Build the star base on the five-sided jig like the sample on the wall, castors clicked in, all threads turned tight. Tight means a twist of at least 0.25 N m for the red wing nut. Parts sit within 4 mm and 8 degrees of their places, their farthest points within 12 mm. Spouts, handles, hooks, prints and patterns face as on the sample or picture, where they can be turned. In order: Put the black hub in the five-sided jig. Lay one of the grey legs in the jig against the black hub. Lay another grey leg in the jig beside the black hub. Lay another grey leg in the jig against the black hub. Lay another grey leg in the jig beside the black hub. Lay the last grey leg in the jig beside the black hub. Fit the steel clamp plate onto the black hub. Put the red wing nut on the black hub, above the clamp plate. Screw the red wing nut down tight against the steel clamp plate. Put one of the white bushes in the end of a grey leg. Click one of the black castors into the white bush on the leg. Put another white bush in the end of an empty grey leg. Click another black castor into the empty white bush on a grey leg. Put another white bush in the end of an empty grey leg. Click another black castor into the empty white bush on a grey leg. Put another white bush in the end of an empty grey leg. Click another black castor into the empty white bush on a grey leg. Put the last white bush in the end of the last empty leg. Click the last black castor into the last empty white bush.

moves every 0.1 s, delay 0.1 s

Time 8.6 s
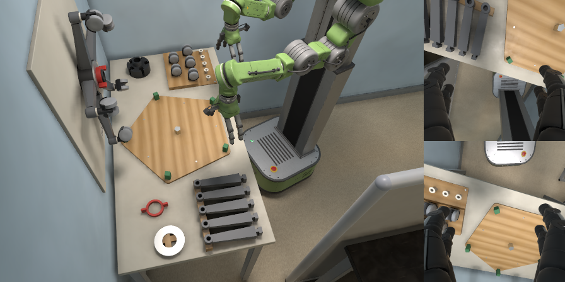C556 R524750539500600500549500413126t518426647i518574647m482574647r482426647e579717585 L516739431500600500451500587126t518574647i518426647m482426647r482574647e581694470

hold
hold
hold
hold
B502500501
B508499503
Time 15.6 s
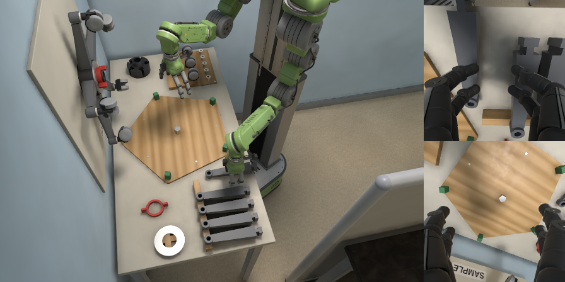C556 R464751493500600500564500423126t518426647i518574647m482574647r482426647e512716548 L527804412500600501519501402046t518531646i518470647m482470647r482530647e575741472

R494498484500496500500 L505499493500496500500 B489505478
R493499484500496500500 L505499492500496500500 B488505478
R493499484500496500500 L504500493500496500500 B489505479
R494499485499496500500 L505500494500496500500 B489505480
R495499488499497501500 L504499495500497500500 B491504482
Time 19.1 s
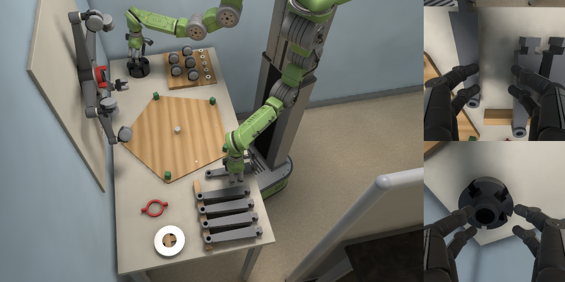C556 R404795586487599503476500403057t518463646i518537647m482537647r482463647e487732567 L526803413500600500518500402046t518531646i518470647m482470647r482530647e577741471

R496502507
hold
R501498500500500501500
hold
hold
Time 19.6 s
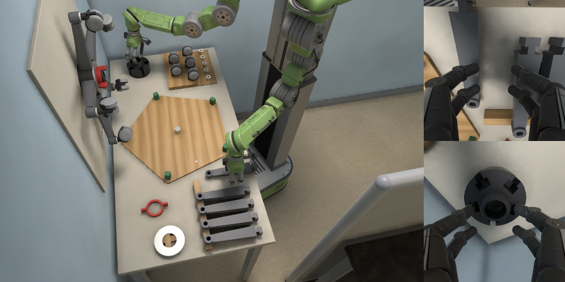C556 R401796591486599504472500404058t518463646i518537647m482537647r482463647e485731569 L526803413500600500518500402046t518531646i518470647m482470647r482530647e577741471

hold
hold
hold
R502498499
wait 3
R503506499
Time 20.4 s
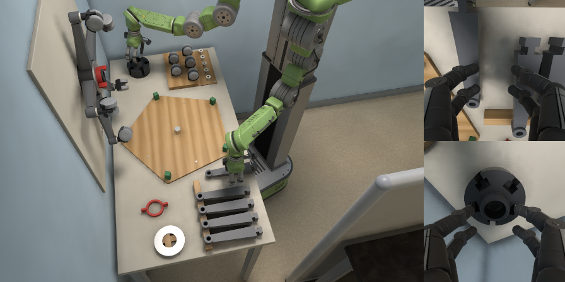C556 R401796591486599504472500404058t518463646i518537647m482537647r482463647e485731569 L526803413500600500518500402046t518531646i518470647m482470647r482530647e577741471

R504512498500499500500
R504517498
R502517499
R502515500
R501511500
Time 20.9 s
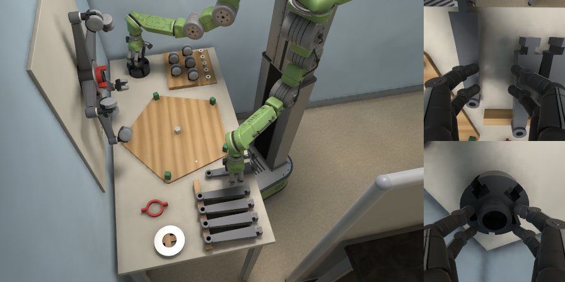C556 R402803590486599504473500404058t518463646i518537647m482537647r482463647e485733568 L526803413500600500518500402046t518531646i518470647m482470647r482530647e577741471

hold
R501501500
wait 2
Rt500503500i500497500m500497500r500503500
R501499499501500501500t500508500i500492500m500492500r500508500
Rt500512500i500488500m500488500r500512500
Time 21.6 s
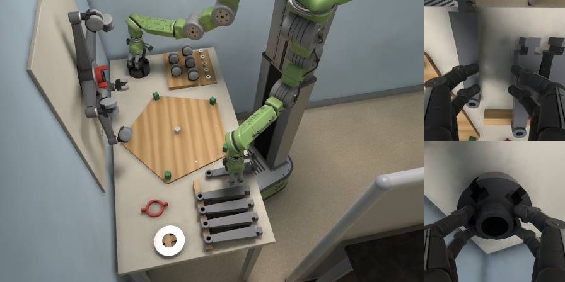C556 R402806590486599504473500404057t518464646i518536647m482536647r482464647e485733568 L526803413500600500518500402046t518531646i518470647m482470647r482530647e577741471

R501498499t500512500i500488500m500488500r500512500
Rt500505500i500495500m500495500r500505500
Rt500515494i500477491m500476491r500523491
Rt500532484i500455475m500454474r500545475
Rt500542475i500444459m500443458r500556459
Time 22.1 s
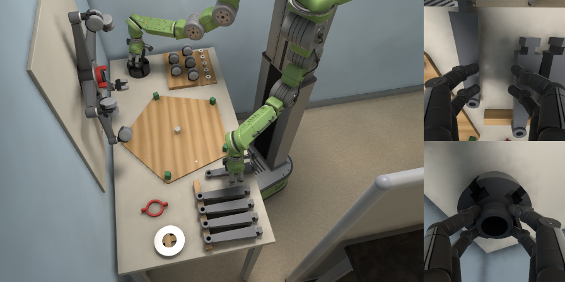C556 R402806590485599505473500404035t519475646i518525646m482526646r482474646e486734568 L526803413500600500518500402046t518531646i518470647m482470647r482530647e577742471

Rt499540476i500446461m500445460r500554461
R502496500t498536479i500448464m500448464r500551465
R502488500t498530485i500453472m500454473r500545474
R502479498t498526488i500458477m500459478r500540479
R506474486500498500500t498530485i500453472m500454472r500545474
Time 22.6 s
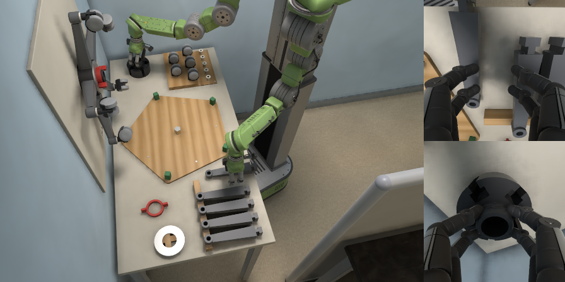C556 R403805590485599504473500404032t520477645i518525646m482525646r482476645e486734568 L526803413500600500518500402046t518531646i518470647m482470647r482530647e577742471

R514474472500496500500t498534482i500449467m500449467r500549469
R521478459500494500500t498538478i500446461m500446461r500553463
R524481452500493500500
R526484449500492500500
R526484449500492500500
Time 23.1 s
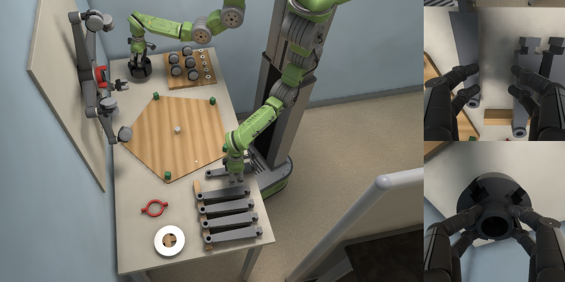C556 R409794575485599504480501402032t520477645i518525646m482525645r482476645e495736562 L526803413500600500518500402046t518531646i518470647m482470647r482530647e577741471

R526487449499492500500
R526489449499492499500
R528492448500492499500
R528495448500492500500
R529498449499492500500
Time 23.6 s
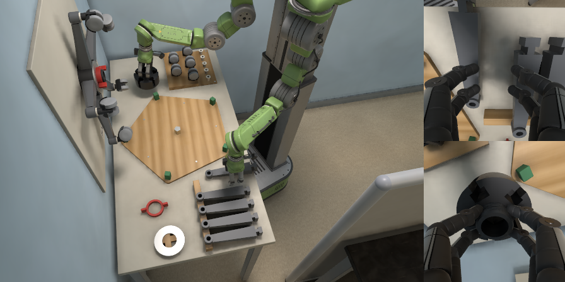C556 R424788546485599502495501400032t520477645i518525646m482525645r482476645e510738555 L526803413500600500518500402046t518531646i518470647m482470647r482530647e577741471

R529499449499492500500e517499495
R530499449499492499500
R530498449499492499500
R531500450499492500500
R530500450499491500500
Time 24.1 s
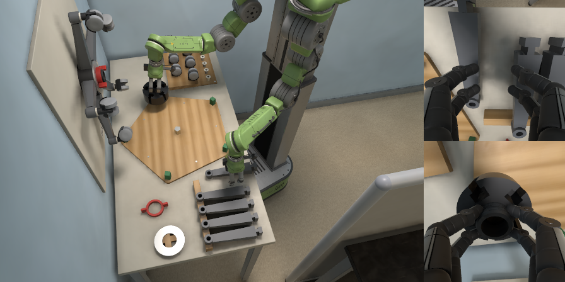C556 R437788523485599500508501400032t520477645i518525646m482525645r482476645e516738553 L526804413500600501518500402046t518531646i518470647m482470647r482530647e577741471

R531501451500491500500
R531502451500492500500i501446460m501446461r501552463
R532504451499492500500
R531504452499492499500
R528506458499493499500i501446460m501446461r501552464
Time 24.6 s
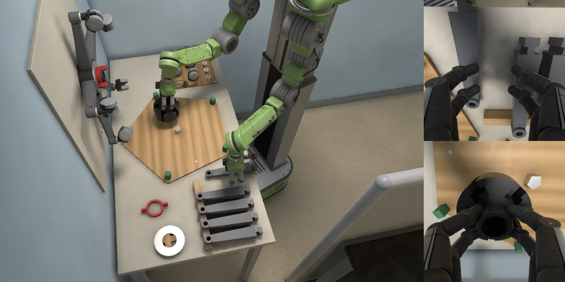C556 R454790495484599497524501403032t520477645i518525646m482525645r482476645e519739548 L526804413500600500518500402046t518531646i518470647m482470647r482530647e577741471

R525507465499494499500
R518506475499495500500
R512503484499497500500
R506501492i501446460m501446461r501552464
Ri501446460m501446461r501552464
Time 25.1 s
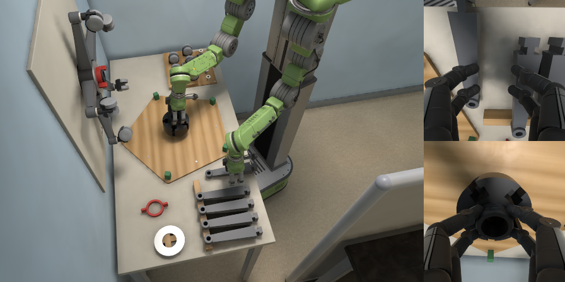C556 R463793481485599496531501405032t520477645i518525646m482525645r482476645e518740545 L526804413500600500518500402046t518531646i518470647m482470647r482530647e577741471

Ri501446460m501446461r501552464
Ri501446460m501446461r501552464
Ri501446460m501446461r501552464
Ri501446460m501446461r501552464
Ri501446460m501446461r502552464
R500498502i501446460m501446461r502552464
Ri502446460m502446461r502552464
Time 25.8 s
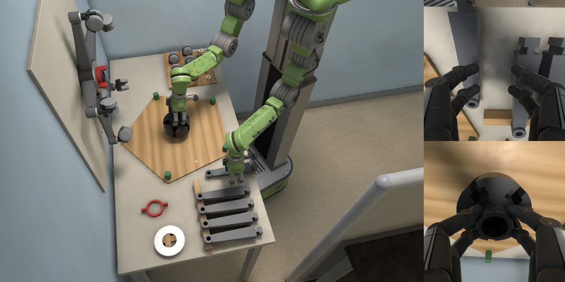C556 R463793480486599496531500405032t520477645i518525646m482525645r482476645e518740545 L526804413500600500518500402046t518531646i518470647m482470647r482530647e577741471

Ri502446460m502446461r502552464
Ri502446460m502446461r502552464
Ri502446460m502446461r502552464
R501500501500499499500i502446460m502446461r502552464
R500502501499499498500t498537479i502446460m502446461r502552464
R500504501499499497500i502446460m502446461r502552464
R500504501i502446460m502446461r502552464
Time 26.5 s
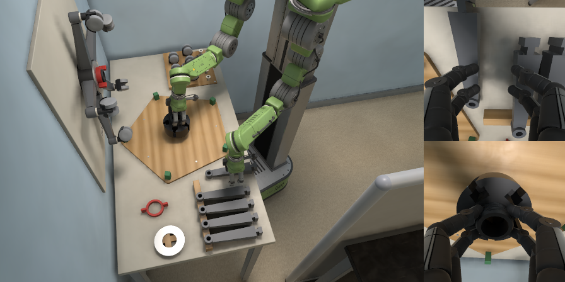C556 R463794481488599495532499405032t520477645i518525646m482525645r482476645e517740545 L526804413500600500518500402046t518531646i518470647m482470647r482530647e577741471

R501504500i502446460m502446461r502552465
R501506500i502446460m502446461r502552465
R501506501i502446459m502446460r502552464
Ri502446459m502446460r502552464
Ri502446460m502446461r502552465
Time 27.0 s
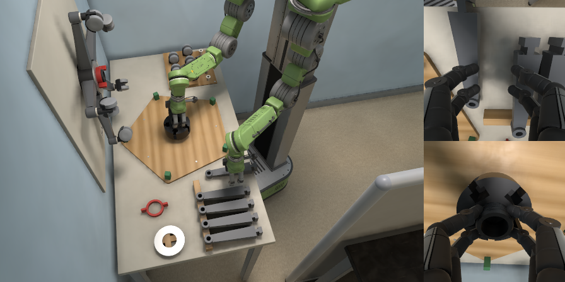C556 R463798481489599495533499406032t520477645i518525646m482525645r482476645e517740545 L526804413500600500518500402046t518531646i518470647m482470647r482530647e577741471

Ri502446460m502446461r502552465
Ri502446460m502446461r502552465
R501501501i502446459m502446460r502552464
R501506501i502446459m502446460r502552464
R501510501i502446459m502446460r502552464
R500510501i502446460m502446461r502552465
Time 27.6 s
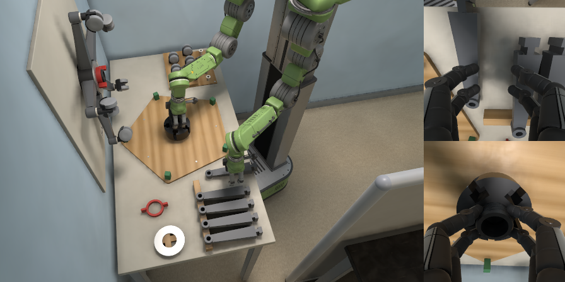C556 R463800481489599495533499406032t520477645i518525646m482525645r482476645e518741545 L526804413500600500518500402046t518531646i518470647m482470647r482530647e577741471

R500507501i502446460m502446461r502552465
R501504501i502446459m502446460r502552464
R501502501i502446459m502446460r502552464
Ri502446460m502446461r503552465
Ri502446460m502446461r503552465
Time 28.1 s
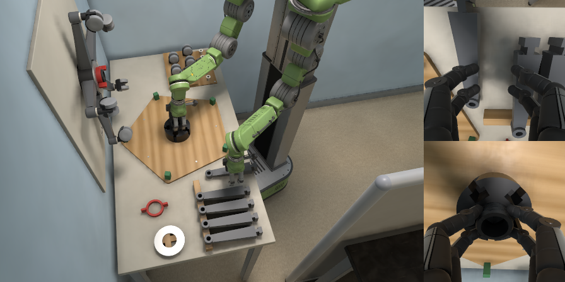C556 R463803481489599495533499406032t520477645i518525646m482525645r482476645e518741545 L526803413500600500518500402046t518531646i518470647m482470647r482530647e577741471

Ri502446460m502446461r503552465
Ri502446460m503446461r503552465
R501501501t499520492i502467485m502467486r502531487 L503499504500500499500
R501502501t500501500i500499500m500499500r500501500 L508497510500500497500
Rt500499500i500501500m500501500r500499500 L514498518501501495500
R501501501t500499500i500501500m500501500 L519501526501501492500
Rt500499500i500501500m500501500r500499500 L520504527501501492500
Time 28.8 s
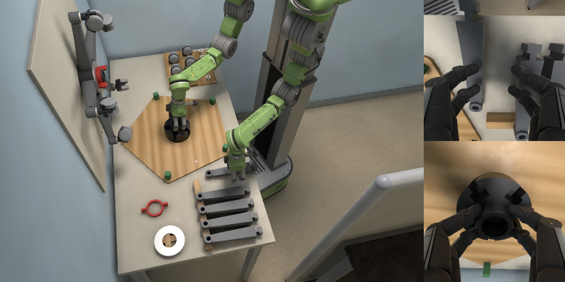C556 R463803480488599495533499406036t520475645i518527646m482527646r482474645e517741545 L529803416504600501518500402046t518531646i518470647m482470647r482530647e579740473

Rt500498500i500502500m500501500r500499500 L517505523501501493500
R501496501t499490501i500509500m500508500r500491501 L513505517501501495500
R501486501t498486501i500512500m500511500r500487501 L510504513501501496500
R497477505t499489501m500510500r500489501 L507503509501500497500
R492473514500499500500t499496500i500504500m500504500r500496500
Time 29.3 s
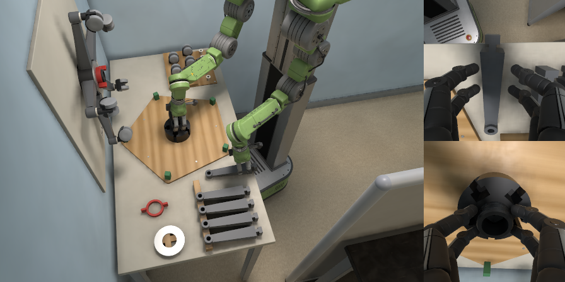C556 R463800481489599494533499406058t519463646i518537646m482536646r482464646e517741545 L538806427515599502516500401046t518531646i518470647m482470647r482530647e585740479

R485478527500498499500
R478487540501497498500t500501500 L500499501
R474495548501497498500
R473499552502497499500
R475500553502497499500
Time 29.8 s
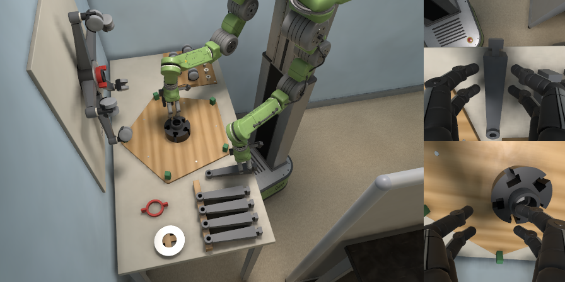C556 R455792495491599494536498407061t519462646i518539646m482539646r482462646e518740549 L538806428516599503517500401046t518531646i518470647m482470647r482530647e584740478

R477499554502497499500
R479499554502497499500e499494508 Le500501500
R481500555502497499500
R482500555502497499500
R484500556502497499500
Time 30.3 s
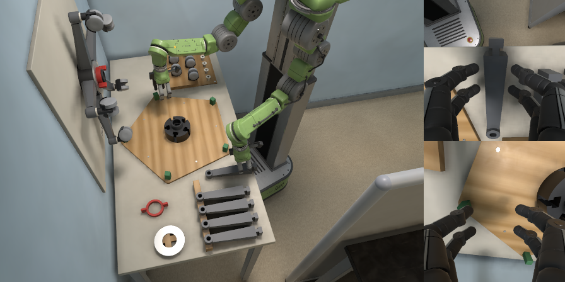C556 R443792522494600496541499409061t519462646i518539646m482539646r482462646e518738554 L538806428516599503516500401046t518531646i518470647m482470647r482530647e584740478

R486499557502496499500
R489499557502496499500
R490499557502497499500
R492499557502497498500
R494499558502497498500
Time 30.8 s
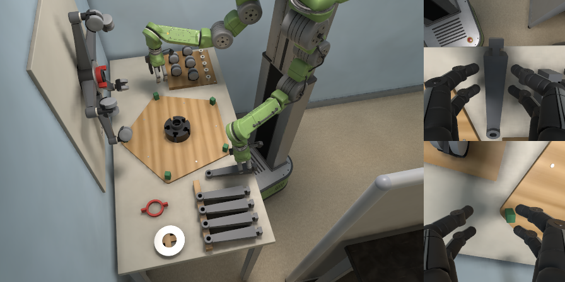C556 R436792551496600497547499412061t519462646i518539646m482539646r482462646e515736557 L538806428516599503516500401046t518531646i518470647m482470647r482530647e584740478

R495499559502497499500
R497500555502497499500
R499499549502497499500
R500499538502498499500
R500499526
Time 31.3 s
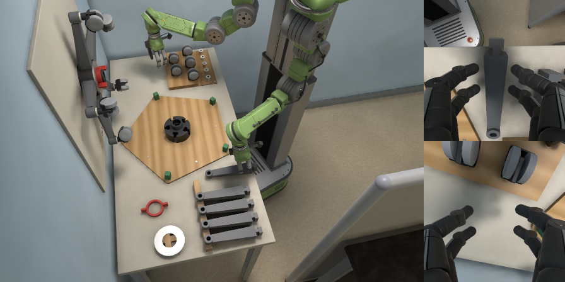C556 R433792581500600499552499415061t519462646i518539646m482539646r482462646e508734563 L538806428516599503516500401046t518531646i518470647m482470647r482530647e584740478

R501499515501499500500
hold
R501499501501500500500
hold
hold
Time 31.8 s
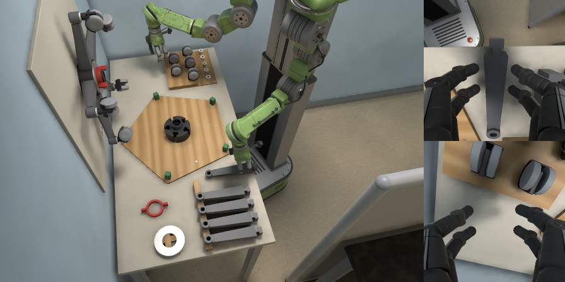C556 R433792587500600500553500415061t519462646i518539646m482539646r482462646e507734564 L538806428516599503516500401046t518531646i518470647m482470647r482530647e584740478

L504505500
L505511499500501500500
L504514499
L502514499
L501512500
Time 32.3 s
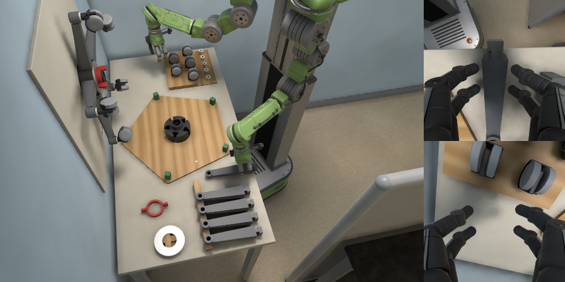C556 R433792587500600500553500415061t519462646i518539646m482539646r482462646e507734564 L539809428516599503516500401046t518531646i518470647m482470647r482530647e585741479

L502509501
L501504500
hold
L501500500
L501500500
Lt500498501i500503500m500503500r500497500
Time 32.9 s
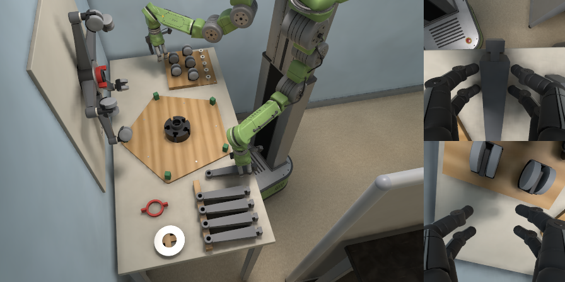C556 R433792587500600500553500415061t519462646i518539646m482539646r482462646e507734564 L539813428516599503516500401046t518531646i518470647m482470647r482530647e584741479

Lt500492501i500509500m500509500r500491500
L501500500t500488500i500513500m500513500r500487500
Lt500488500i500508500m500512500r500488500
Lt500483493i500525490m500523490r500476490
Lt500467483i500547472m500545473r500455473
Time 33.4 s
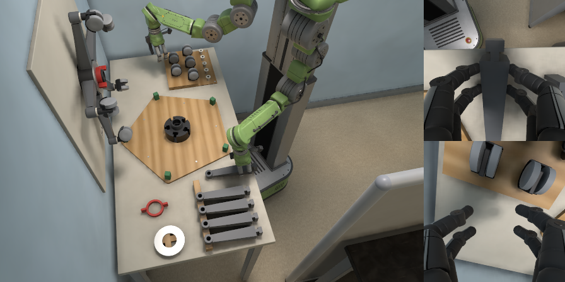C556 R433792587500600500553500415061t519462646i518539646m482539646r482462646e507734564 L539813427516599502516500401036t518525648i518473648m482475648r482525648e584741479

Lt500456471i500559453m500556454r500444454
Lt500457473i500557456m500555457r500445457
L501497500
L501489500r500446458
L499479500r500446459
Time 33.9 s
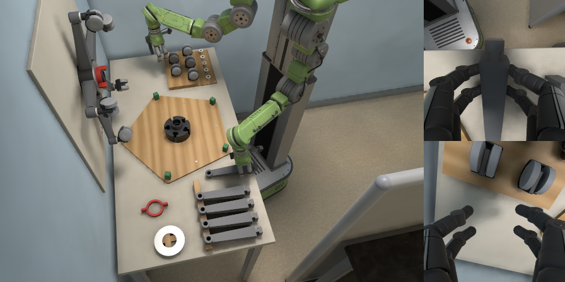C556 R433792587500600500553500415061t519462646i518539646m482539646r482462646e507734564 L539813428517599503516500401033t518524646i518475647m482477646r482523646e584741479

L490473502
L478471505500500501500
L462477509500499502500
L451484511500499503500
L446488514
